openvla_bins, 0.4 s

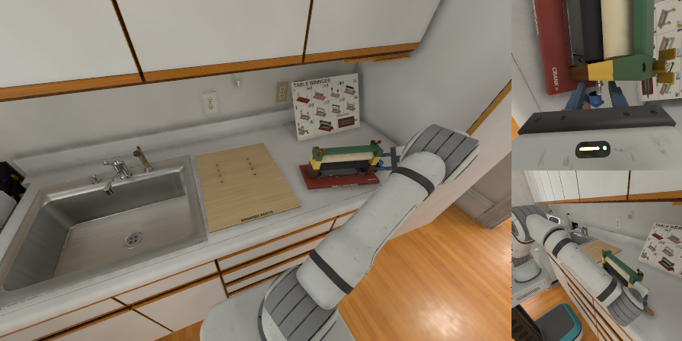R 524 -35 866, -42 3 91, -9 -100 -1, 42. Base. Camera 649, 0 -72 -69

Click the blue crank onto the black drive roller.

139 128 140 113 106 109 97 128 128 128
